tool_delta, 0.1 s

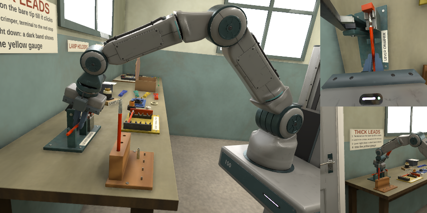R -239 244 605, -30 93 20, 95 30 1, 7. Base. Camera 312, 2 26 97, 100 -10 0

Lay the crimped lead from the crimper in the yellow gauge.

R503497488500500500493 B500500500
